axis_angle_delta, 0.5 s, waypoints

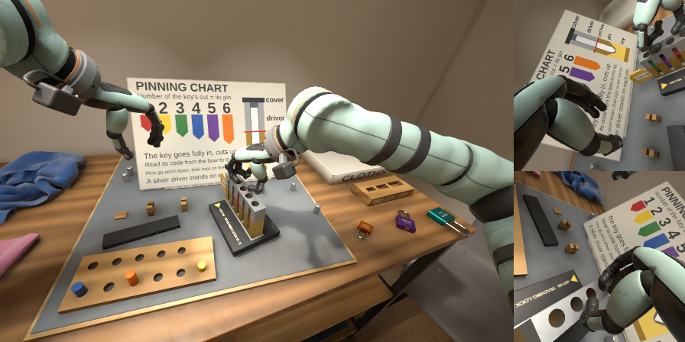R 565 -102 112, 3 8 -100, 77 64 7, 12, tips 14 22 90, 14 57 92, 5 36 62. L 598 72 196, 9 2 -100, -72 69 -6, 36, tips 13 -15 105, 18 -64 105, 3 -64 106. Base. Head -16 17. Camera 259 -26 372, 78 -26 -57, -26 -96 9

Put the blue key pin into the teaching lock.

right position: 0.0 0.0 2.6; gripper: 1.3; thumb: 0.0 0.0 0.0; index: 0.0 0.0 0.0; middle: 0.0 0.0 0.0
left thumb: 0.0 0.0 0.0; index: 0.0 0.0 0.0; middle: 0.0 0.1 0.0
base: 0.0 0.0 0.0
